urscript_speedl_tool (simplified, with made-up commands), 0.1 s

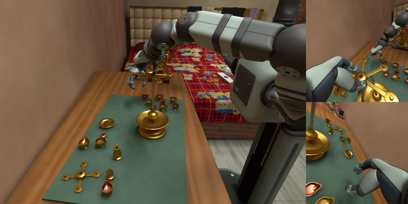R -66 409 871, 6 99 -14, -86 -2 -51, 41, tips 13 12 104, 20 66 105, 5 66 105, -8 34 55. L -7 242 648, 23 86 45, 87 1 -48, 15, tips 12 -20 105, 12 -57 105, 5 -37 53, -8 -36 47. Base. Camera 547, 1 50 87, 100 -2 0

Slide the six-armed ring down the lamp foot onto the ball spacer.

right: speedl(in_tool([0.000, 0.000, 0.000, 0.00, 0.00, 0.00]), a=5)
right: rq_move(125)
right: set_thumb([0.000, 0.000, 0.000])
right: set_index([0.000, 0.000, 0.000])
right: set_middle([0.000, 0.000, 0.000])
right: set_ring([0.000, 0.000, 0.000])
left: speedl(in_tool([0.000, 0.000, 0.000, 0.00, 0.00, 0.00]), a=5)
left: rq_move(253)
left: set_thumb([0.000, 0.000, 0.000])
left: set_index([0.000, 0.000, 0.000])
left: set_middle([0.000, 0.000, 0.000])
left: set_ring([0.000, 0.000, 0.000])
set_base([0.000, 0.000, 0.00])
